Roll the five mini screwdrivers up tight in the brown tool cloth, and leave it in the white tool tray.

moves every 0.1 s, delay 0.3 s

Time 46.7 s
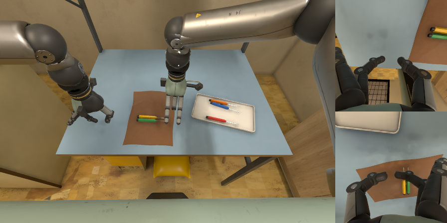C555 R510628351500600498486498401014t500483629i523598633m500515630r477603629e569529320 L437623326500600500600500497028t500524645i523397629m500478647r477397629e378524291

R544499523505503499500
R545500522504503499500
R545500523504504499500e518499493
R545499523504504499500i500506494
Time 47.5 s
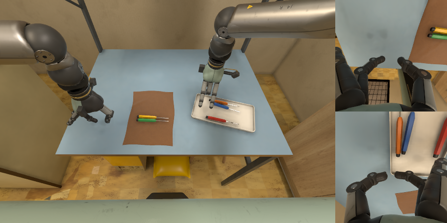C555 R549628372503599510476510403014t500483629i523598633m500515630r477603629e591527313 L436622326500600500600500497028t500524645i523397629m500478647r477397629e378524291

R526511513503503499500
R521512511503502499500
R513508506
Ri500504496
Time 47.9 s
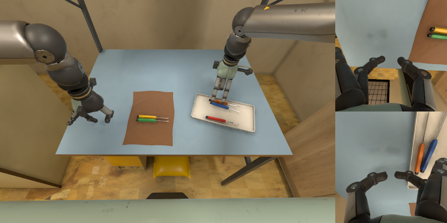C555 R564630381505599515472516405014t500483629i523599633m500515630r477603629e597530311 L436622326500600500600500497028t500524645i523397629m500478647r477397629e378523291

hold
hold
hold
Ri500504496
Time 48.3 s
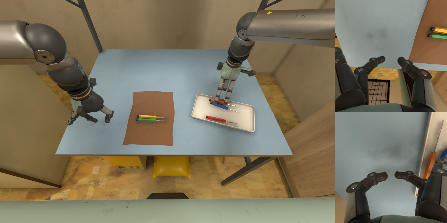C555 R569633383506598517471518406014t500483629i523598633m500515630r477603629e598532311 L436622326500600500600500497028t500524645i523397629m500478647r477397629e378523291

hold
R499499499
hold
Ri500504496
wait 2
R500501498
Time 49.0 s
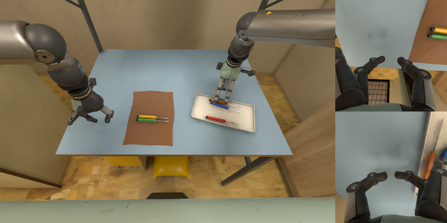C555 R568633383506598517471518406014t500483629i523598633m500515630r477603629e598532311 L436622326500600500600500497028t500524645i523397629m500478647r477397629e378523291

R500503498i500504496
R500504498
R501504499
R501504499500501501500
R500504498
R500504498
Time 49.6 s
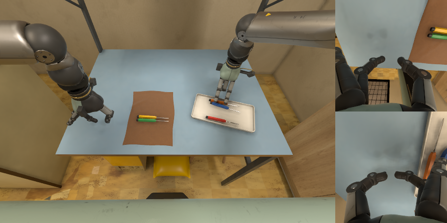C555 R568635383506598517471518406014t500483629i523597634m500515630r477603629e598533311 L436622326500600500600500497028t500524645i523397629m500478647r477397629e378523291

R500504498
R500499499i500504497r500499502
Ri500504496
hold
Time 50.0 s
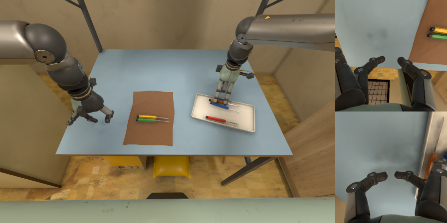C555 R568637383505598517470517406014t500483629i523598633m500515630r477603628e598534311 L436622326500600500600500497028t500524645i523397629m500478647r477397629e378523291

Ri500504496
Ri500502498r500497502
Rr500497502
Rr500497503
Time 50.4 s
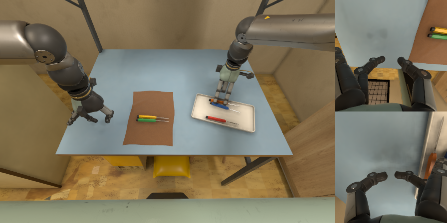C555 R568637383505599516470517406014t500483629i523599633m500515630r477603629e598534311 L436622326500600500600500497028t500524645i523397629m500478647r477397629e378523291

R499500496i500502498r500496503
R498501491r500503497
R498501489501499499500r500504496
R498501489i500505496r500505495
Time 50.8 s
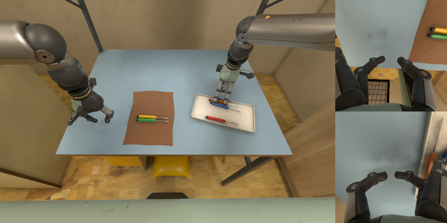C555 R568636383505599516470517406014t500483629i523597634m500515630r477599632e598534311 L436622326500600500600500497028t500524645i523397629m500478647r477397629e378524291

R497501490i500505496r500505494
R498501492r500505494
R499497496i500504496r500505494
R500491499i500503497r500505494
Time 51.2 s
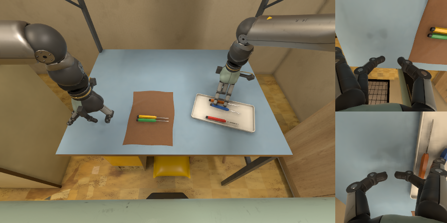C555 R567636379505599516471517406014t500483629i523596635m500515630r477599632e600534310 L436622326500600500600500497028t500524645i523397629m500478647r477397629e378524291

R502492489499500500500r500504495
R505497472495500501500r500503497
R507502462493500502500i500503498r500502498
R508503460492500503500
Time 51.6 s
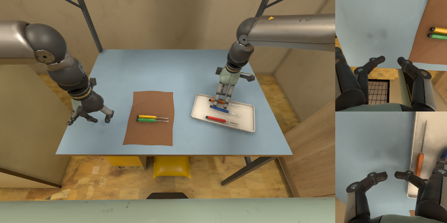C555 R567635378505599516471517406014t500483629i523600632m500515630r477601631e601533309 L436622326500600500600500497028t500524645i523397629m500478647r477397629e378523291

R508505462492500502500i500504497r500502498e515499489
R506506465493500502500i500502498
R506507466493500502500
R506508466493500502500
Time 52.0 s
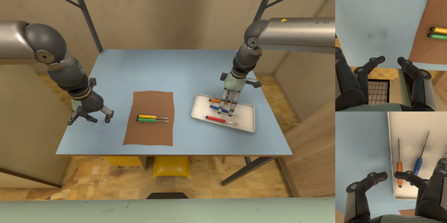C555 R569635363502600507471508405014t500483629i523601631m500515630r477600631e609532304 L436622326500600500600500497028t500524645i523397629m500478647r477397629e378523291

R504506476495500501500i500502498
R502502489i500503497
hold
hold
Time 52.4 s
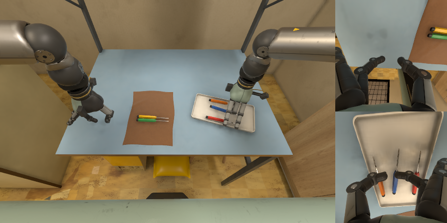C555 R572638349499600497470497404014t500483629i523600631m500515630r477599632e615533299 L436622326500600500600500497028t500524645i523397629m500478647r477397629e378523291

hold
R499500500500505501500
R498501500499511501500
R499502500499510501500
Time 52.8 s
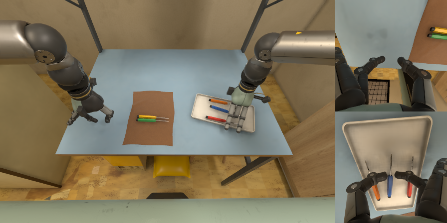C555 R572639346499600496470496405014t500483629i523600631m500515630r477599632e616534298 L436622326500600500600500497028t500524645i523397629m500478647r477397629e378523291

R499503500
R500504499
R500504499
R500504499
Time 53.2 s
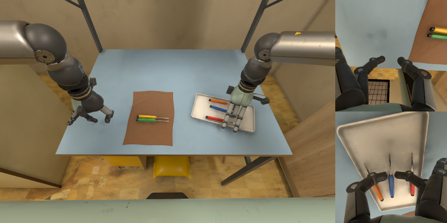C555 R572640346497600495460494408014t500483629i523600631m500515630r477599632e616535299 L436622326500600500600500497028t500524645i523397629m500478647r477397629e378523291

R500503499
R500503499
R500504499
R500505499
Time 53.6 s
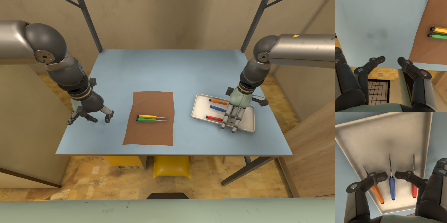C555 R572642346497600495460494409014t500483629i523600631m500515630r477599632e616536299 L436622326500600500600500497028t500524645i523397629m500478647r477397629e378523291

R500504499
R500498498
Rt500499502
R500499499
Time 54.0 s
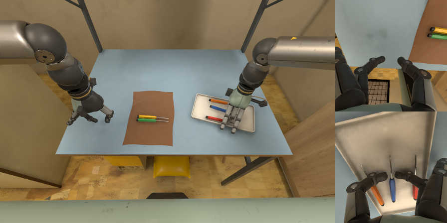C555 R572643347497600495460494409013t500484628i523600631m500515630r477599632e616537299 L436622326500600500600500497028t500524645i523397629m500478647r477397629e378523291

hold
hold
hold
Rt500503500i500502498m500497500
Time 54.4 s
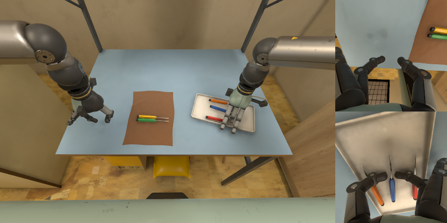C555 R572643346497600495460494409014t500483629i523600631m500515630r477599632e616537299 L436622326500600500600500497028t500524645i523397629m500478647r477397629e378524291

Rt500505500m500495500
hold
Rt500504500m500495500
Rt500503500m500495500
Rt500503500m500495500
Rt500503500m500495500
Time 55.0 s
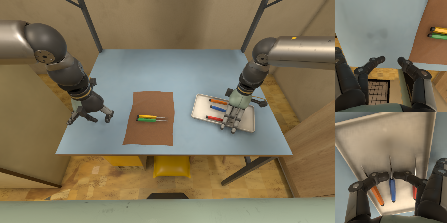C555 R572643346497600495460494409006t500487628i523600632m500511630r477599632e616537299 L436622326500600500600500497028t500524645i523397629m500478647r477397629e378523291

Rt500499500m500499500
R500500499t500500499i500502498m500497498r500502498
Rt500502498i500499501m500496496r500499501
Ri500496503m500496497r500496503
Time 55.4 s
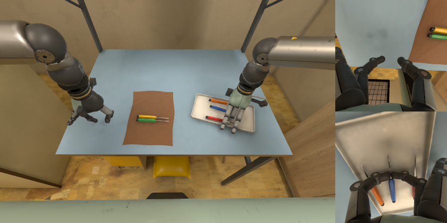C555 R572643346497600495460494409000t500489629i523599632m500507631r477599632e616537299 L436622326500600500600500497028t500524645i523397629m500478647r477397629e378523291

R500500499t500503499i500495504m500496498r500495504
Ri500495504r500495504
Ri500494504r500495504
R500500499i500496503
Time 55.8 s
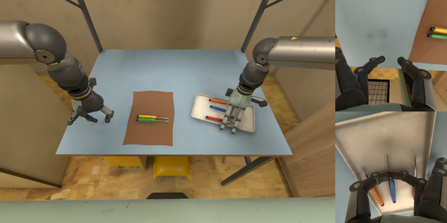C555 R572643346497600495460494409000t500489628i523597634m500506629r477596635e616537299 L436622326500600500600500497028t500524645i523397629m500478647r477397629e378523291

Rr500498501
Ri500497502m500496498
R500501499i500499500
hold
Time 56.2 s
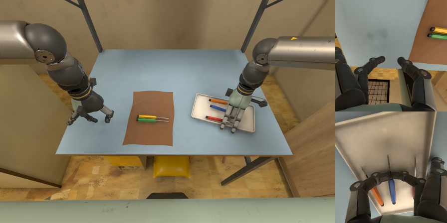C555 R572643346497600495460494409000t500490628i523591638m500506630r477592638e616537299 L436622326500600500600500497028t500524645i523397629m500478647r477397629e378524291

Ri500499500
Ri500496502
Ri500494503
hold
